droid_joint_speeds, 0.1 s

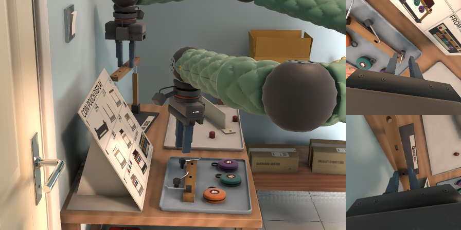R joints 105 32 -99 83 -78 90 -35, 906 -138 198, 0 0 -100, -100 10 0, 25. L joints 101 46 -103 116 90 -82 99, 707 164 66, 5 2 -100, 49 -87 1, 30. Torso joints 468. Camera 597 1504 611, 10 -94 -33, -99 -11 1

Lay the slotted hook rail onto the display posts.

[0.00, 0.00, 0.00, 0.00, 0.00, 0.00, 0.00, 0.99, 0.00, 0.00, 0.00, 0.00, 0.00, 0.00, 0.00, 0.72, 0.000]
